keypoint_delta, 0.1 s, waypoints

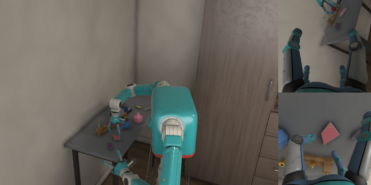R -144 1036 1617, 0 100 1, -93 0 -36, 56, tips 0 -35 123, 96 0 108, 0 34 123, -96 0 109. L -123 1025 1263, -50 7 86, 84 28 46, 126, tips 0 73 123, 73 0 123, 0 -73 123, -73 0 123. Base. Camera 1098, 1 41 91, 100 -2 0

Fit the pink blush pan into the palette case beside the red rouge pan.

R502523483504500502495500499t500501500i499500501m500501500r501500500 L500500500501499499501499499
